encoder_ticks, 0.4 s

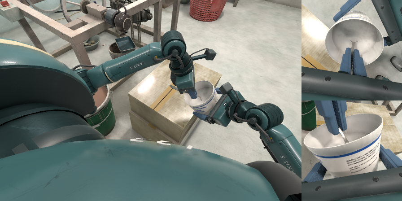R joints 39 17 -58 95 -130 52 -41, 479 90 506, 31 71 -63, 92 -5 39, 103. L joints 35 39 -36 114 -119 87 -12, 452 135 547, 22 -40 -89, -87 -49 1, 6. Torso joints 43. Camera 88 46 962, 47 37 -80, 62 -79 0
2489,2242,1391,3130,571,2634,1580,103,2441,2486,1638,3343,696,3039,1914,6,43

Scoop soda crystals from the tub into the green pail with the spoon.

2489,2242,1392,3132,570,2635,1581,98,2348,2555,1725,3395,759,2928,1865,0,43
